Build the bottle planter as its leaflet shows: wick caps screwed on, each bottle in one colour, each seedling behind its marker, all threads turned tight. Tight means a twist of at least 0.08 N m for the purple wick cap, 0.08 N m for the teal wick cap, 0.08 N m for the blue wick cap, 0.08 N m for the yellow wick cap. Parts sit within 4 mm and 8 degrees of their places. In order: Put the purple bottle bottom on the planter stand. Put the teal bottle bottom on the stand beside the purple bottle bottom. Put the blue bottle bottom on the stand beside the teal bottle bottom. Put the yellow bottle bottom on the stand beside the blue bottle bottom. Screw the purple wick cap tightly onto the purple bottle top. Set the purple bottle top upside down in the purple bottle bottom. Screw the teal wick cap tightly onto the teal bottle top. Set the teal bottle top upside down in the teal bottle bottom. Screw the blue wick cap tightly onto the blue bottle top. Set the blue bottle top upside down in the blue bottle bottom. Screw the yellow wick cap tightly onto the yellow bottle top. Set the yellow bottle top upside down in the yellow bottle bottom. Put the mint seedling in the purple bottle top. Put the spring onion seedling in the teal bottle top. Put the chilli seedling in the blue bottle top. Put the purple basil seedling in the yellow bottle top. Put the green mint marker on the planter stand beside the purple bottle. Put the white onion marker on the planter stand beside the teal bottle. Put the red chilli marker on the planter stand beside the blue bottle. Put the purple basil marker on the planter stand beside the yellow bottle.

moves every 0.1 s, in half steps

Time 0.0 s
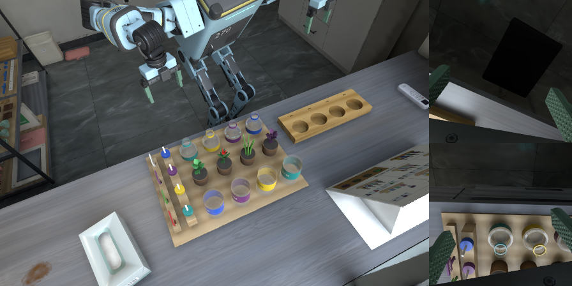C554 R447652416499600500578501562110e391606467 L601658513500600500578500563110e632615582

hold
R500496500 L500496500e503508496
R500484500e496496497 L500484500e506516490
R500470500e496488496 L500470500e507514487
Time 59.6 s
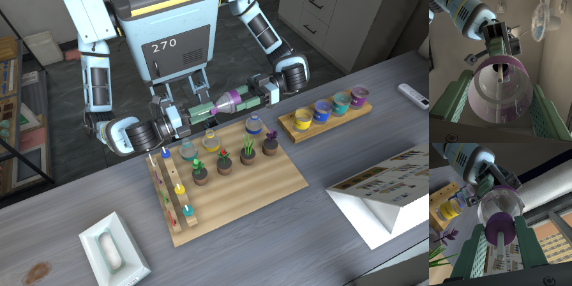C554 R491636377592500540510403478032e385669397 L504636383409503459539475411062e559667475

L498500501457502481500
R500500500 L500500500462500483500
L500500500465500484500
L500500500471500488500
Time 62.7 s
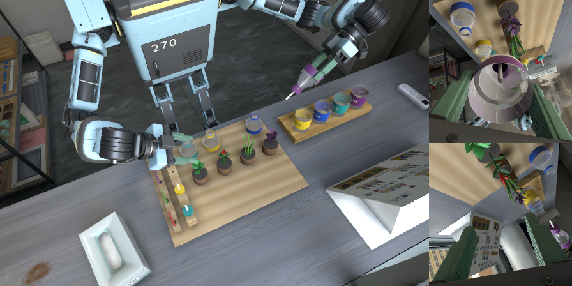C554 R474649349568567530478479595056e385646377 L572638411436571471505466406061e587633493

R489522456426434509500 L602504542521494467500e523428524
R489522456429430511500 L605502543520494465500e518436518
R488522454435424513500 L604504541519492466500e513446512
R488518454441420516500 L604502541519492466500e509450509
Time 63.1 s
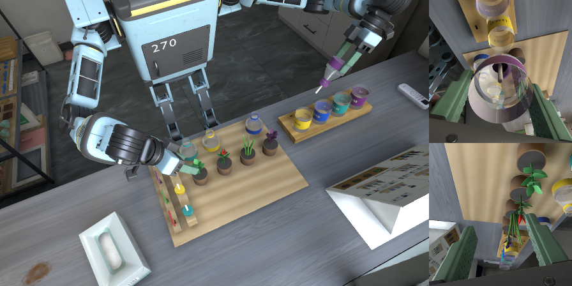C554 R472654339547586521431521569056e391636372 L595638421457588481503480402061e591619497

R489518456446420518500 L604502541519494466500e505458506
R489520456452416520500 L607502542518492464500
R486520455458412524500 L607502542518492464500
R486526455463410525500 L603510540516494465500
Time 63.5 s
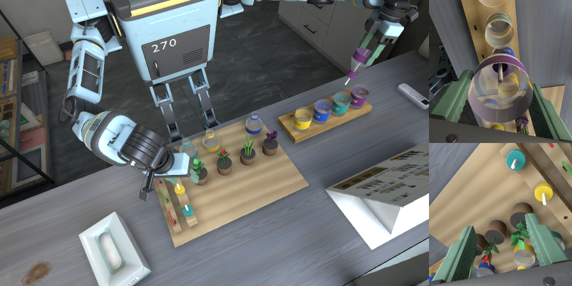C554 R469658329522597510402521505056e399626369 L619638431482598492505493400061e592612497

R488536454471412526500 L594524535514496466500
R491552464480428522500 L565556523511498477500
R493562477486446516500 L534586510504500487500
R496562488494470510500 L510598502
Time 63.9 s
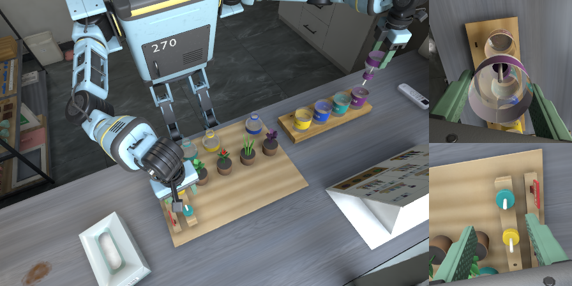C554 R466667321503600502411504454056e406624369 L633647437498600500507500400061e592614499

R501550497 L502590499
R500538500 L499568498
R500526500 L499546498
R500512500 L499522498
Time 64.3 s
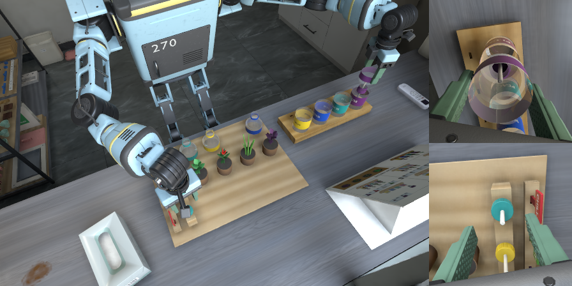C554 R466678320500600500416500446056e408627370 L634666437500600500506500400061e591619501

hold
hold
R498516501500500500496 L498518501
R496534500 L498534501e501502502
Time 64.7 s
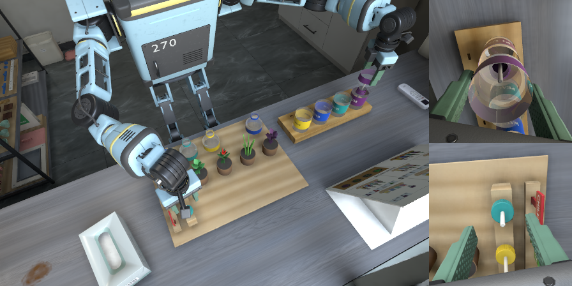C554 R466679320500600500416500446053e408628370 L634668437500600500506500400061e591619501

R496548500500500500496 L500538500
R498550501 L503532501
R498544501500500500496 L500530500
R500534500 L500526500500500500517
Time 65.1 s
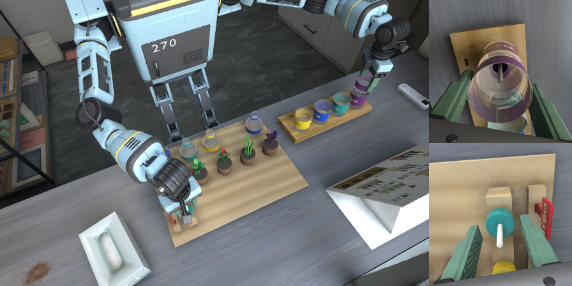C554 R465690321500600500416500446045e408632371 L634675437500600500506500400061e591621501

R500518500500500500496 L500516500
hold
R500500500
hold
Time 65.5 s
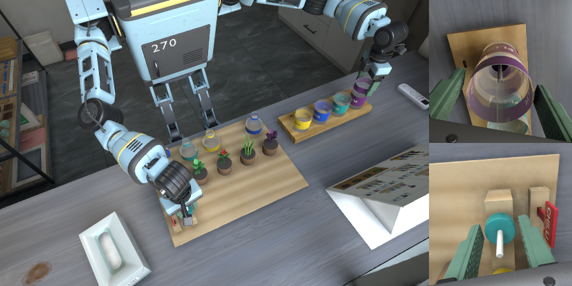C554 R465692321500600500416500446041e409633372 L634678437500600500506500400078e591621501

hold
hold
R500502500500500500496 L500484500
R498504501 L500466500
R498504501500500500496 L500450500
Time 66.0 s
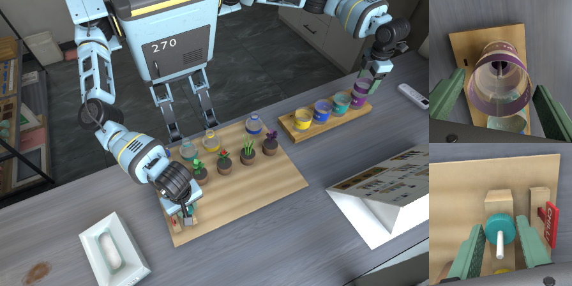C554 R465692321500600500416500446037e408633372 L634675437500600500506500400078e591620501

L498442501
R500500500500500500496 L500450500
L501464502
R502500499500500500496 L500482500
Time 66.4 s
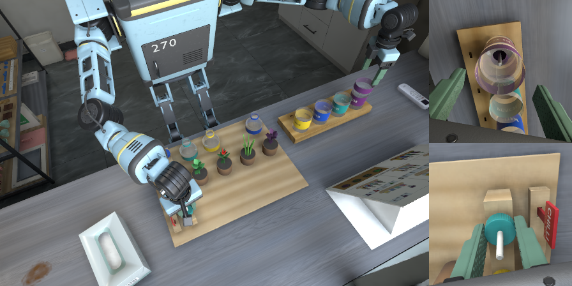C554 R465693321500600500416500446032e408634372 L634664437500600500506500400078e592617501

hold
R500500500
hold
R498496501 L498500501500500500512
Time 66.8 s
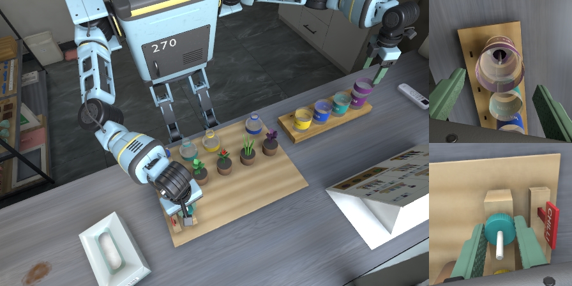C554 R465693321500600500416500446032e408634372 L634663437500600500506500400078e592617501

R500480500 L489498496498500505500
R500460500 L476494492496496511500
R500434500e489466488 L461490484495478516500
R500412500 L447486480494456523500
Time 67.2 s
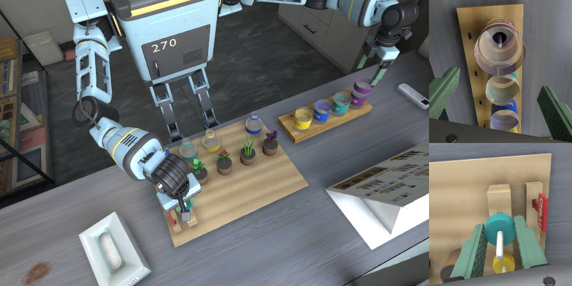C554 R465681321500600500416500446032e407630370 L627661434491600496518498402090e592617501

R499398498 L435482474498432532500
R499398503500498500500 L427480472504414538500
R498396510500494500500 L424478469508408543500e500502504
R497404524500490500500e483452488 L423478472515408546500e500500504
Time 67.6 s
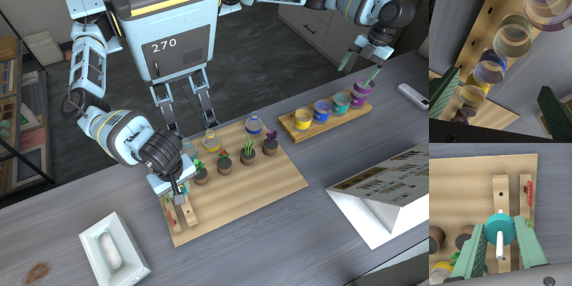C554 R465659322501600500417500444032e405620368 L611656428468594486572515433090e592618502

R495438556500476500500e459460490 L425478471520414548500e499504503
R492470587500462500500e439466491 L424476469525416550500
R490492604501456502500e441480494 L424476469532418553500
R489498607503454501500e455496500 L426476473534422554500
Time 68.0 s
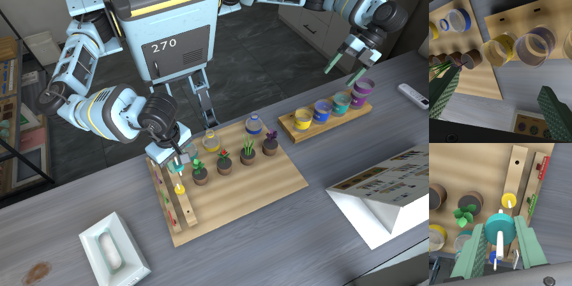C554 R464652338500600499433499426032e394613366 L596652422449583479586549485090e591620502

R490502608503452501500e462494501 L426474473541424558500
R491502606503454501500e469486500 L427472472545428558500
R492504607503454501500e478494500 L426476470549434561500
R492500607502452499500 L431474470551438561500
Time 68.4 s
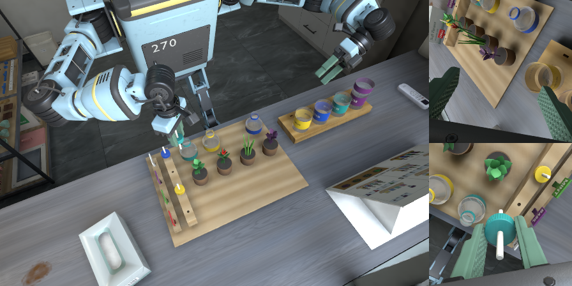C554 R462652365500600500467500406032e387611366 L578646415429563469542574553090e591621504

R491508606502454499500 L441478476557444559500
R492520598500456500500 L448480482561448554500
R495546570501470502500 L461486486554460544500
R499570538503484501500 L477492489539472532500
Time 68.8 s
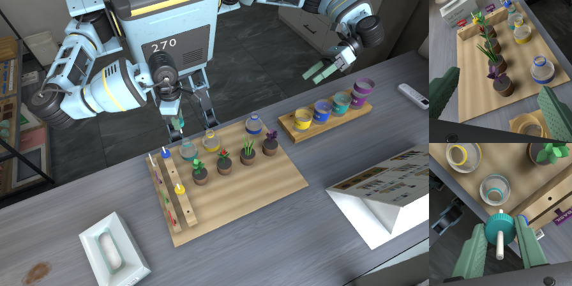C554 R460657382500600499492499400032e387615367 L568642411420550466497553585090e591622504

R502568517502492499500 L487496493522484518500
R500546504
R500524500
hold
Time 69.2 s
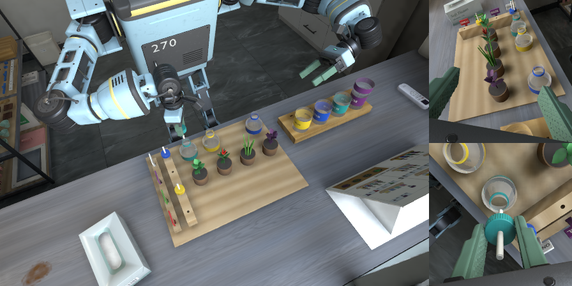C554 R460668384500600500496500400032e386621368 L567642411419547465487544589090e591622504

hold
hold
R501520502
R504542503
R505552502
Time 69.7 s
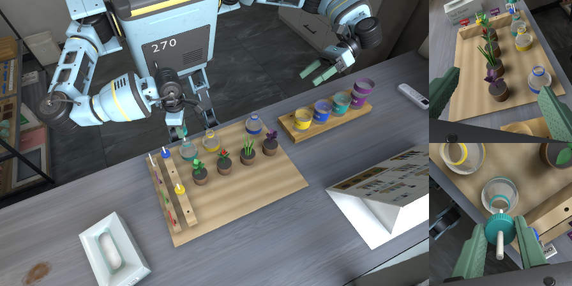C554 R460671384500600500496500400032e386623368 L567642411419547465487544589090e591622504

R505552502501500502500
R503542501
R500532500
R500524500e498504501
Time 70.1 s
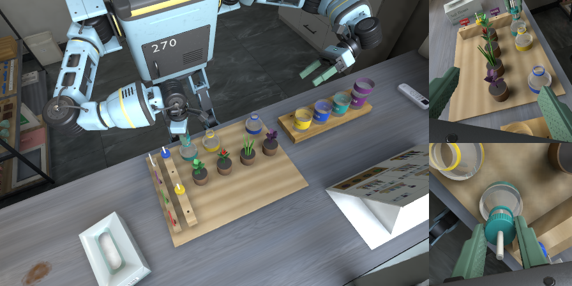C554 R461682384499600500496500400032e387628369 L567642411419547465487544589090e591622504

R500522500499504498500
R500514500499524498500
R500506500500550500500
R498504501501576502500
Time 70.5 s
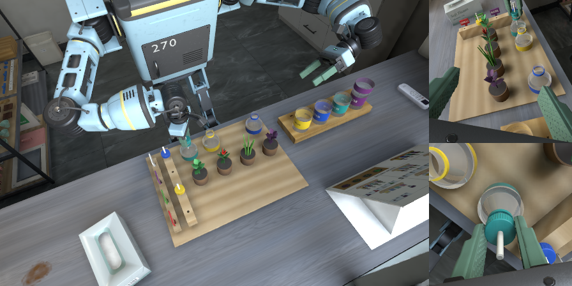C554 R461685384500600500477500403032e386629370 L567642411419547465487544589090e591622504

R498504501500596500500
R500504500500604500500
R500504500501606502500
R500504500500606500500
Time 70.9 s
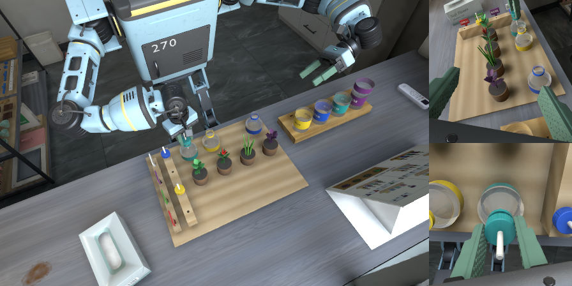C554 R461685384500600500417500445032e386634371 L567642411419547465487544589090e591622504

R500504500500606500500
R500504500501606502500
R500504500501608502500
R498506501500606500500e500518509
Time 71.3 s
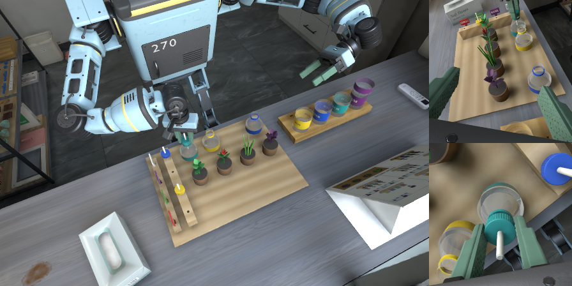C554 R461685384499600500402499522032e387639373 L567642411419547465487544589090e591622504

R497506499500606500500
R497506499503606501500
R498506501501608502500
R498506501500606500500
